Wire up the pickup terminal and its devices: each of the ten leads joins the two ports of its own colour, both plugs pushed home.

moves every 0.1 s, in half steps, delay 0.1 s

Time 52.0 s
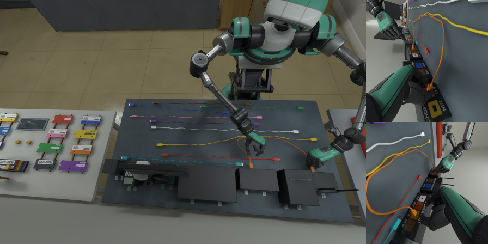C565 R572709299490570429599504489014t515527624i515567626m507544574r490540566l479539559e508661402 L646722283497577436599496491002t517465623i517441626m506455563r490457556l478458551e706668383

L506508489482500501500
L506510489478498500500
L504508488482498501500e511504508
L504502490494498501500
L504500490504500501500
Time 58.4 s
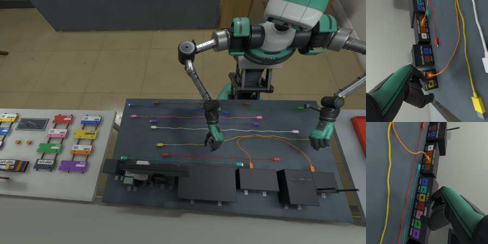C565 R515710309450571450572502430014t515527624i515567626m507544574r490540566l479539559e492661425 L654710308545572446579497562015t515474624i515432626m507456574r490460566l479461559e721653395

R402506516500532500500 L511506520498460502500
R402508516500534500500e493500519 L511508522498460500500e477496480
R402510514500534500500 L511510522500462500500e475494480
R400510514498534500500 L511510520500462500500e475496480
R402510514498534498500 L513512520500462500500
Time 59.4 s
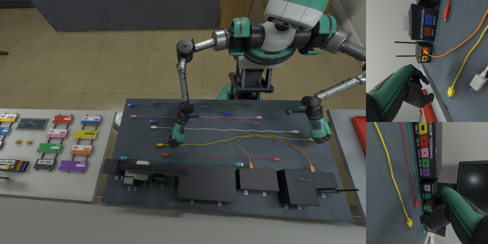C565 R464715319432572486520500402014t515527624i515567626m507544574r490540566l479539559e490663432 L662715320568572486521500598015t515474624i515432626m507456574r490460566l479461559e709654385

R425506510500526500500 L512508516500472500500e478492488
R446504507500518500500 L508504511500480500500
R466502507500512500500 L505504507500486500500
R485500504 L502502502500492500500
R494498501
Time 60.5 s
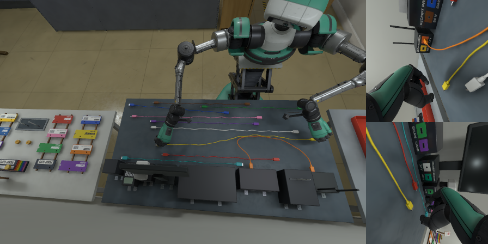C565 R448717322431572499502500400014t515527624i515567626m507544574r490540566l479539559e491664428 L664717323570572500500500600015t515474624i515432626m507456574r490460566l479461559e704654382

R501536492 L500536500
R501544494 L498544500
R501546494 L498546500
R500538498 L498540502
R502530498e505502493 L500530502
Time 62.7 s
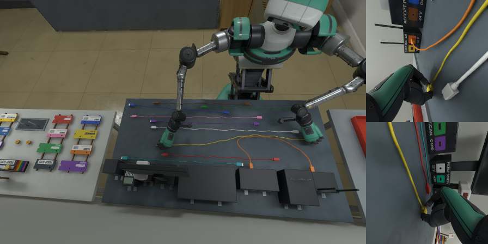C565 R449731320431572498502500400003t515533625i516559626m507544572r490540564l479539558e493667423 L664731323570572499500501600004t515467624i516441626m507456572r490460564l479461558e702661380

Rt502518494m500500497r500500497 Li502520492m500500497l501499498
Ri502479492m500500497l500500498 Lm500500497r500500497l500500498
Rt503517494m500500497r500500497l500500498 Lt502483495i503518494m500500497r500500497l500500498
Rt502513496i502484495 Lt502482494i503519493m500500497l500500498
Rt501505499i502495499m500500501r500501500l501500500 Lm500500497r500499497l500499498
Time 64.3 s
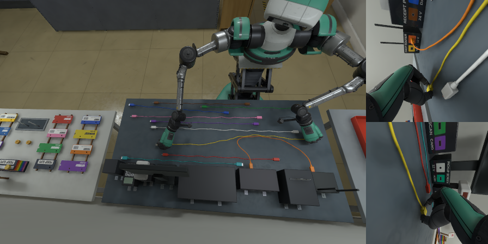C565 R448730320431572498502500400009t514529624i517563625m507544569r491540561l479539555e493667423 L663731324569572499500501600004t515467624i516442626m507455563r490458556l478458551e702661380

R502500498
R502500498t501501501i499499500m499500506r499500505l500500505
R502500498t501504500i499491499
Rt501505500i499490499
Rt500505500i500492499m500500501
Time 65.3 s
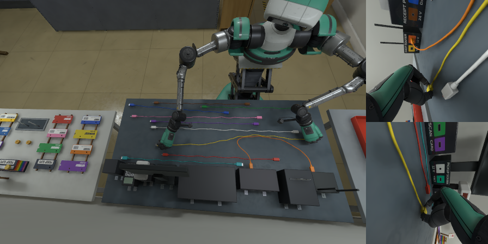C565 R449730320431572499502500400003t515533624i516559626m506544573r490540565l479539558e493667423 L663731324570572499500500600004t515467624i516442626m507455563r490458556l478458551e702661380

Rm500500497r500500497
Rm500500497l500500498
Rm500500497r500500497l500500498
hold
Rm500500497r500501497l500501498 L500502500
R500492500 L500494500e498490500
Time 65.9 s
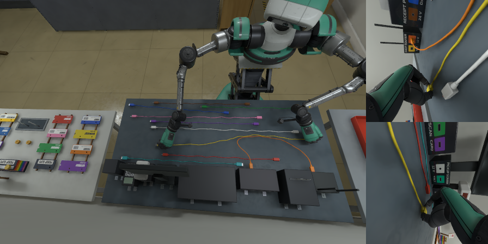C565 R449730320431572499502500400003t515533624i516559626m506544568r490540559l479540554e493667423 L663731324570572499500500600004t515467624i516442626m507455563r490458556l478458551e702661380

R500482500m500500497r500501498l500501498 L500486500
R502468500 L500468500t502484495i503517494r500499500
R504458503m500500497r500501498l500501498 L500456500t501489497i502512496
R510450502500496500500 L500448498500504500500t501491498i501510497
R517450497500490500500 L499450494500512500500i502510497l500500501
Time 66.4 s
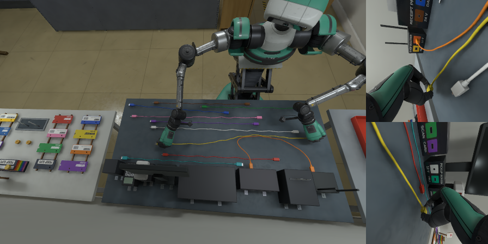C565 R449723320431572498502500400003t515533624i516559626m506544564r490541557l478541551e492665425 L663724323569572499501500600005t515467625i516442626m507455563r490457556l478458551e703658381

R531460495500482500500t502518494m500501499r500502499 L498458489500520500500t502489497
R542470493500476500500 L496468485500526500500
R552478490500470500500 L497476483500532500500e525482518
R557482489500468500500 L495480481500536500500e529484521
R558486489500466500500 L495482479500538500500e531488523
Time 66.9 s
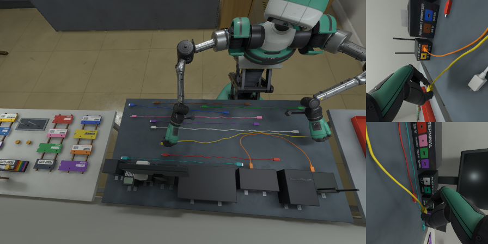C565 R459715317432572485522500403003t515533624i516559626m506545562r490543555l478542551e490663430 L662715319568572485522500598005t515467625i516441626m507455563r490457556l478458551e708653385

R558486489500466500500 L495482479498538500500
R558486489500466500500 L497484479498538500500t501487496i501512496
R558490491500466500500 L499488480500538500500t502485495i502514495l501500500
R558492489500466498500e499492506 L498488477500538500500t502483494i502516494
R557494489500466498500e500492500 L497490479500538500500t502482494i503518493
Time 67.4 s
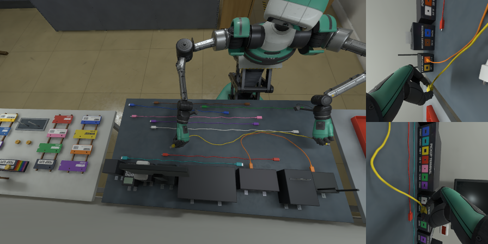C565 R475712314440572465550500414003t515533624i516559626m506545562r490543555l478542551e489663433 L661712313559572463553500585004t515467625i516441626m507455563r490457556l478458551e716652391

R557494487500466500500e501494494 L497494479500538500500t502481493i503519492
R557498489500466500500 L500498478500538502500e521500522
R559496487500466500500 L500498476500538502500t502482494e517500519
R557496489500466500500 L500494478500538500500i503519493e517498519
R556502491500466500500 L499502482500538500500e510500512
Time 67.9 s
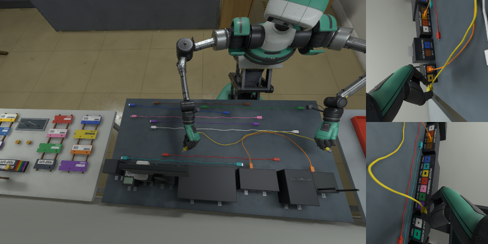C565 R490710310453572449574500433003t514533624i516559626m506545562r490543555l478542551e490661432 L659710306543572446579500562004t515467624i516441626m507455563r490457556l478458551e722652397

R557496487500466498500 L498496475500538500500e508492511
R557496487500466498500 L498496475500538500500
R557496487500466500500 L498498477500538500500e500492502
R557498489500466500500 L500498478500536500500e496496497
R555498489500466500500 L500496476500536500500e497506495
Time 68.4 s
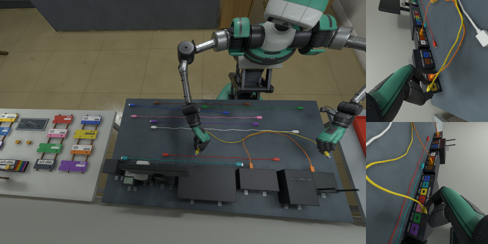C565 R505710306470572437590500457003t514533624i516559626m506545562r490543555l478542551e491662427 L658710300523572435595499533004t515466624i516441626m507455563r490457556l478458551e724651399

R553498486500468500500 L500496476500536500500e499528492
R553498486500468500500 L498496477500536500500e500542490
R551500488500470500500 L499500480500534500500e496546487
R544496489500474500500 L499494480498530502500e492536487
R534496493500480500500 L498498488498524502500
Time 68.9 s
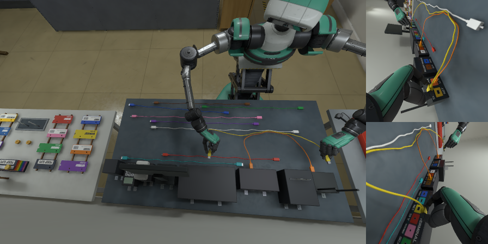C565 R520710302489572431599500484003t514533624i516559626m506545562r490543555l478542551e494665420 L657709294502572431600500503004t515466624i516441626m507455563r490457556l478458551e723657396

R523500498500486500500 L497500493500518500500
R511498498 L499498496500510500500t501486496i502515495l500500499
Lt501491498i502510497
hold
Lt501490497l500501501
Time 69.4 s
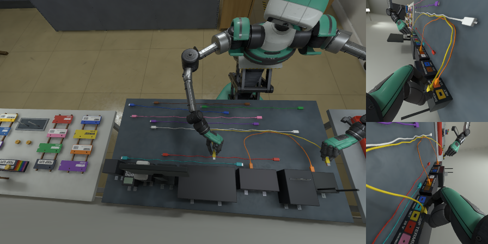C565 R524709301495572431600500492003t514533624i516559626m506545562r490543555l478542551e497665416 L657709292494572431600500492005t515467625i516441626m507455563r490457556l478458551e722662394

hold
hold
R500508498500500498500 L500508498
R501516496 L501518496
R501530492501500496500 L501532494502500500500
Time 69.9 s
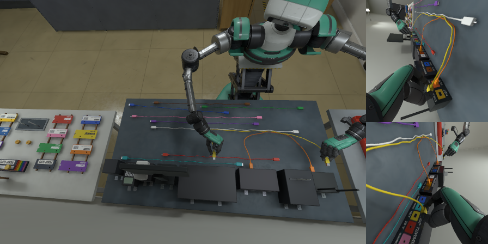C565 R524710301495572431600499492003t514533624i516559626m506545562r490543555l478542551e497665416 L657710292495572431600500492005t515467625i516441626m507455563r490457556l478459551e722662394

R500540488499500496500 L500542490504500501500
R500546486499500496500 L500548488504500501500
R501540484501500496500 L500544488504500501500
R500530486501502496500 L500532488
R500518486 L500518488
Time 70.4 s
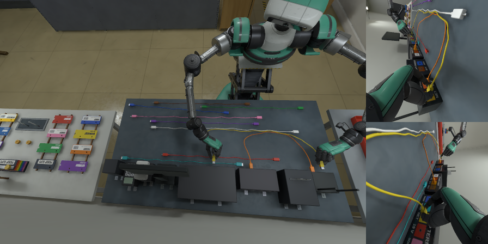C565 R524720298498572431600496492003t514533624i516559626m506545562r490543555l478542551e499671412 L657721289494574433600501492005t515467625i516441626m507455563r490457556l478459551e719667391

R500508490 L500506490
R501502494 L499502494
hold
R500498500
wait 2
R500498500 L502498500500498502500
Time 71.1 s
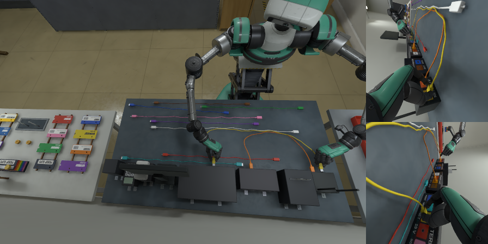C565 R524722296498572431600495492003t514533624i516559626m506545562r490543555l478542551e501672410 L656723287494574433600501492005t515467625i516441626m507455563r490457556l478459551e716669390

R500498498 L502498498
R499498496 L501498496500498502500
R499498496 L499498494
R499500496t504519494i503483494 L499500494500500502500
R499498494 L499500494e495496495
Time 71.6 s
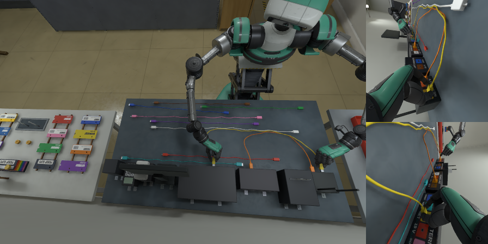C565 R524722295498572431600495492003t514533624i516559626m506545562r490543555l478542551e502672409 L657723286494574433600502494005t515467625i516441626m507455563r490457556l478459551e716670390

R501498494 L501498494
R501498494 L501498494
R499498494t502517494 L501500496
R499500494 L501500496
R501500496 L501498496
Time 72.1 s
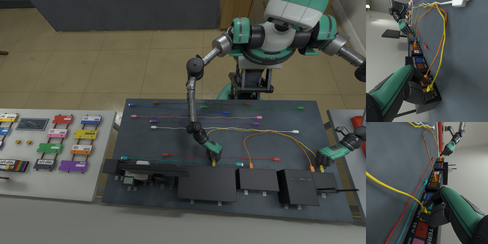C565 R524722293498572431600495492003t516534624i517560626m506545562r490543555l478542551e503673407 L656723285493574433600503493005t515467625i516441626m507455563r490457556l478459551e715669388

Lt501489497i501511497
Lt501487496i501513496
Lt501486495i502515495
Lt502484495i503517494l501499499
Lt501483494i503518493
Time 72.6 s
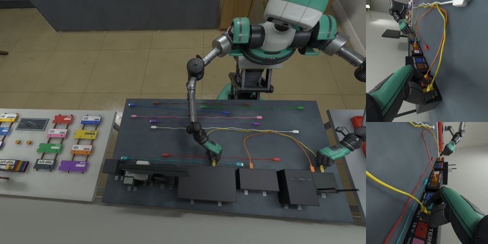C565 R524722293498572431600495492003t516534624i517559626m506545562r490543555l478542551e504673407 L656723285493574433600503493004t516466624i515441627m507455563r490457556l478459551e715669388

Rt502520492i502478491m500500501 Lt502478492i504523491
R499500494500500502500t504530486i505469485r500500501 L501502494498500498500t503469486i506532484
R498500489499500504500t504531485i507468484 L502502490t504468485i507533483
R496500485499500504500t504531485 L501502484499500496500t504468485
R497502483501500504500i507467483r499500500 L501502482
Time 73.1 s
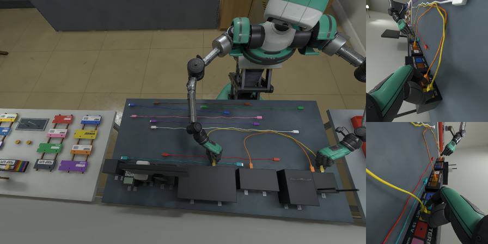C565 R524722292497572431600496492002t516535624i516559626m506545563r490543556l478542551e504673406 L656723284494574433600502493003t516466624i516441626m507455563r490457556l478458551e714669388

R495502483501500506500 L503502482499498494500
R495502483 L505504483
L505504483
Rt502530486
Lt501469486i507534483
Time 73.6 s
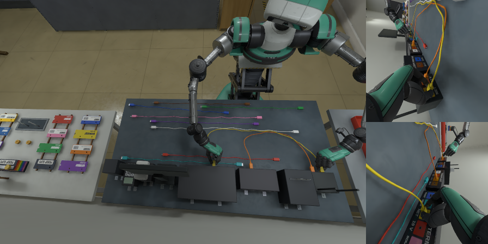C565 R523721291495573431600500493001t517536624i516560626m506545563r489543556l478542551e506673404 L656723283496574432600499493002t517465624i516441626m507455563r490457556l478458551e712669386

hold
hold
R495500483508502501500 L507500483511498498500
R495498481518502501500 L507498481519498497500
Rt501530486 L505498481
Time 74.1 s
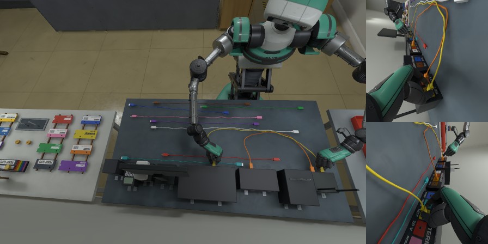C565 R523721291495575434600500493002t517536624i516560626m506545563r489543556l478542551e507672403 L656722282497577436600498493002t517465624i516441626m507455563r490457556l478458551e711669385

R494502485502502500500 L507502483502498500500
R494506487488502500500 L507506485488498500500
R494508487480502501500 L507510485480498501500
R494510487482502501500e485506520 L507510485480498501500t500469486i507535482
R496508487488502502500 L507510485486498500500
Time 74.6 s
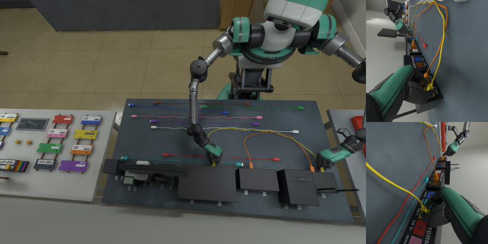C565 R523722290495573431600500493002t516536624i516560626m506545563r489543556l478542551e508673402 L656723282496574433600498493002t517465624i516441626m507455563r490457556l478458551e711669385

R496504487496502501500 L507504485496498499500
R496502487504502501500 L506502487504498499500
Rt500530487i506466483 L507502485506498499500
R496502487502502500500 L506502487
hold
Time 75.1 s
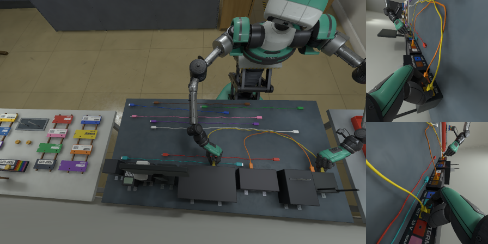C565 R523722290495572431600500493002t516535624i516559626m506545563r489543556l478542551e507672403 L656723282496574433600498493003t516465624i516441626m507455563r490457556l478458551e711670386

hold
R496502487
L505504485
R496504485
hold
R496504485
Rt500524490i503474488 Lt500476490i505527488
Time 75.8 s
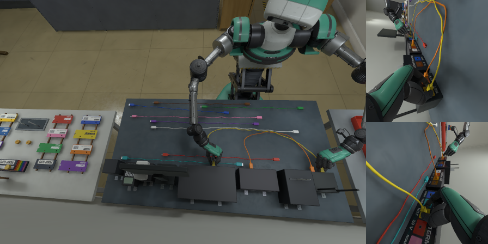C565 R523722290495572431600500493002t516535624i517559626m506545563r489543556l478542551e507672403 L656723282496574433600498493003t516465624i516441626m507455563r490457556l478458551e711670386

R496504487t500508497i501491497 Lt500492497i502510497
R498502489t500499500i499500500 L504502488t500501500i500499500
R499502494t499499500i499501500 L503500492t500501500i500499500
R501502496t499498500i499501500 L501500496t499502500i499499499
R500500502t499498500i500502500 L500500502t499503500i499499499
R501498506t500495500i500505499m500499502r500499501l500499501 L499498506t499506500i499495499m500500502r500501501l500501501
Rt500495500i499506499m500500502r500500503 Lt499506500i499494499m500499504r500500503
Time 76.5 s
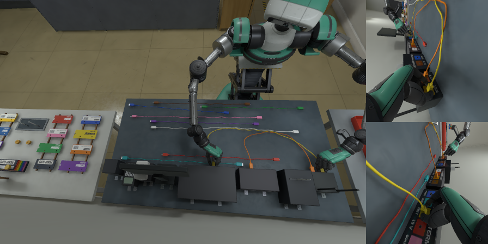C565 R523722289495572431600500492007t516532624i517562626m506545563r489543556l478542551e507672403 L657723281497574432600498494007t516468624i515438626m507455563r490457556l478458551e711669386

R502498502t500497500i499503499m500499504r500498506l500499504 L499498504t500503500i500496499m500501505r500502506l501502505
R499496504m500498508r500499504l501499503 L501496504i500499500m499502508r500501504l500501504
R500488510i499499500m500499508r501497504l501499506 L500490510t500499500i500502500m499503505r500502506l500502506
R501478520r501498504 L501478520m499499503r500501505l500501504e520480513
R501466531t499499500i499501500m500500502 L501466533t499501501i500500499m500500502r500502503l501501504e527472519
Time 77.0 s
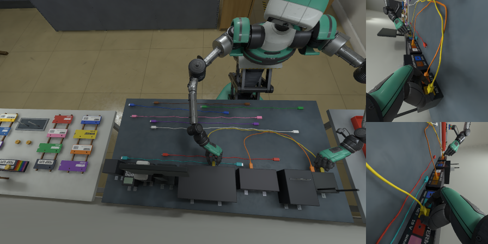C565 R523721291494572431600500492012t516528624i516566625m506543571r490541562l478540555e505671405 L657722282497574432600498494013t516472624i515433626m506457571r490459562l478460556e713669387

R501456541m500500502r500500502l500500502 L503454541i500499500m500500502r500500502e534468528
R503450545i500501500m500500501r500501501 L503450545t500502500i500499500m500500502e535470532
R503460541t500499500 L504460539m500500502e528476527
R503474529r500501501 L501474529e519484519
R502486512l501500501 L500486512
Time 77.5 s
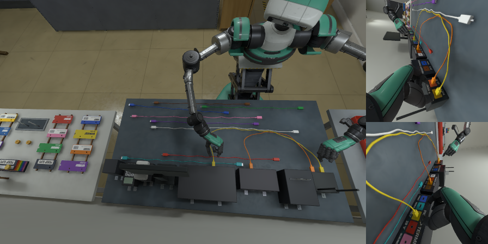C565 R524711300494572431600500492013t515527624i515567625m506543574r491540565l478539559e497666415 L657712292497573432600498494015t515474624i515432625m506457573r490460566l479461560e721661394

L499496504
hold
hold
R499498506 L501498506
R500498512 L502498512
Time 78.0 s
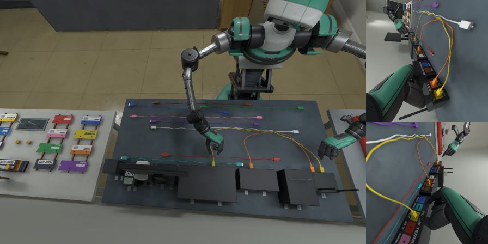C565 R524709302494572431600500492014t515526624i515567625m506543574r490541566l479539560e496665417 L657710293497574432600498494015t515474624i515432625m506457574r490460566l479461560e722660395

R500498522 L502498523
R501500529 L501500529
R502500527 L502500525
R501500518 L501498516
R501500508 L501498508
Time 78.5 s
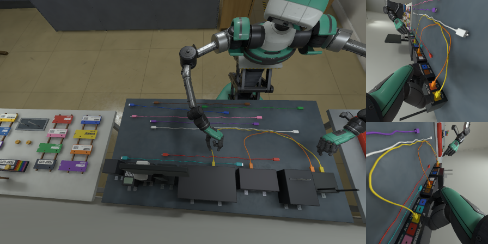C565 R524709307494572431600500492014t515526624i515567625m506543574r490541566l479539560e494665422 L658710299497574432600498494015t515474624i515432625m506457574r490460566l479461560e725660398

L499500504
hold
hold
B500499500
B500493500
B501483500
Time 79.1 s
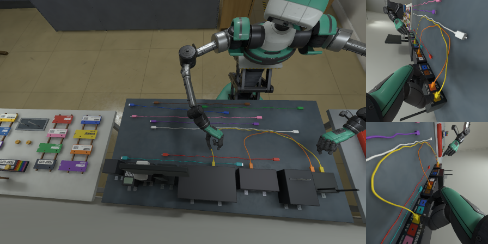C565 R524709308494572431600500492014t515526624i515567625m506543574r490541566l479539560e493665423 L658710300497574432600498494015t515474624i515432625m506457574r490460566l479461560e726660399

B503470500
B504458500
B505448500
L494498499500500500500 B506441501
B506436501
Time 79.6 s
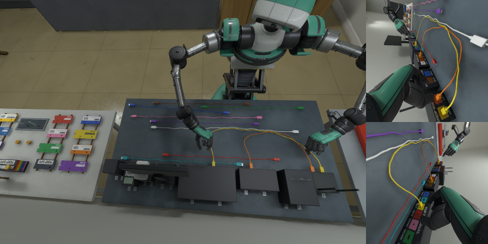C565 R508709308494572431600500492014t515526624i515567625m506543574r490541566l479539560e476665422 L641710299497574432600498494015t515474624i515432625m506457574r490460566l479461560e709660399

B506434501
B506433500
B506436500
B506440500
B505448500
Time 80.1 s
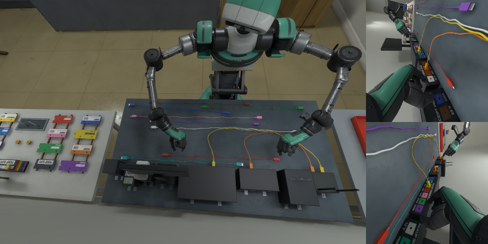C565 R474709307495572431600500492014t515526624i515567625m506543574r490541566l479539560e443665421 L607710299497574432600498494015t515474624i515432625m506457574r490460566l479461560e675660398

B504457500
B503469500
B502481500
hold
hold
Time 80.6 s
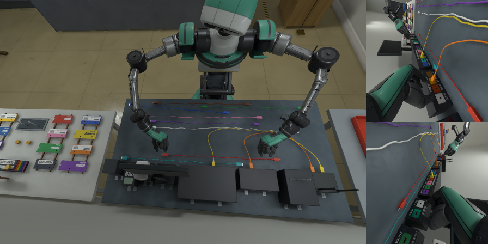C565 R453710306495572431600499492014t515526624i515567625m506543574r490541566l479539560e423665420 L587710298497574432600498494015t515474624i515432625m506457574r490460566l479461560e655660397

hold
hold
hold
hold
hold
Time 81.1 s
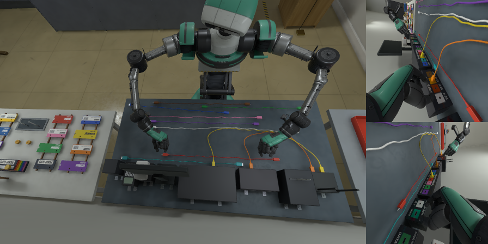C565 R454709306495572431600500492014t515526624i515567625m506543574r490541566l479539560e423665420 L587710298497574432600498494015t515474624i515432625m506457574r490460566l479461560e655660397

hold
hold
hold
R500500500500504500500 L500500500500496500500
R502500500500510500500 L504500501500490500500
